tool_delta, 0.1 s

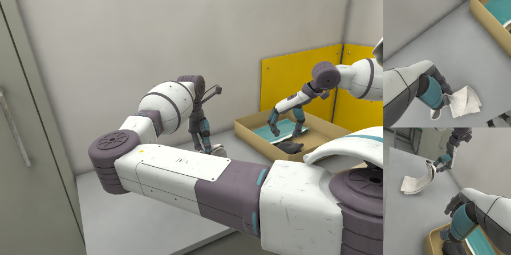R 325 522 969, 0 100 -1, -94 0 35, 46, tips 21 25 153, 30 91 155, 6 91 154. L 17 543 905, 28 76 -59, 32 -65 -69, 0, tips 13 -42 153, 29 -59 154, 5 -66 156. Base. Camera 704, -4 44 90, 100 8 0

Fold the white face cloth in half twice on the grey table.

R500500500500500500499t500499500i500500500m500500500 L500552501480500499500t512463486i499519490m501515492 B500500500
